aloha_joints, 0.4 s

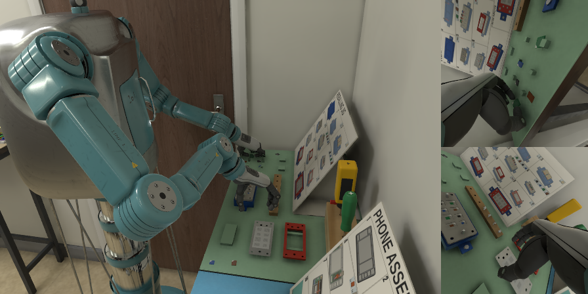R joints 38 31 -73 106 9 -74 69, 423 -97 71, 0 0 -100, 100 8 0, 64, tips 15 7 124, 21 86 125, 4 86 125. L joints 12 33 -37 89 -13 -53 25, 464 323 1, 15 50 -85, -96 27 -1, 11, tips 17 -29 106, 18 -65 108, 6 -44 74. Torso joints 459. Base. Camera 328 -820 624, 1 89 -45, 100 -4 -6
[0.203, 0.574, -0.649, 1.560, -0.220, -0.922, 0.432, 0.11, 0.017, -0.029, 0.106, 0.018, -0.065, 0.108, 0.006, -0.044, 0.074, 0.664, 0.538, -1.270, 1.854, 0.157, -1.288, 1.205, 0.67, 0.015, 0.007, 0.124, 0.021, 0.086, 0.125, 0.004, 0.086, 0.125, 0.459, 0.000, 0.000, 0.000]

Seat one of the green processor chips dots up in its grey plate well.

[0.203, 0.574, -0.649, 1.561, -0.219, -0.922, 0.432, 0.02, 0.017, -0.034, 0.106, 0.018, -0.057, 0.108, 0.006, -0.044, 0.074, 0.664, 0.538, -1.270, 1.854, 0.157, -1.288, 1.205, 0.67, 0.015, 0.006, 0.124, 0.021, 0.086, 0.125, 0.004, 0.086, 0.125, 0.459, 0.000, 0.000, 0.000]
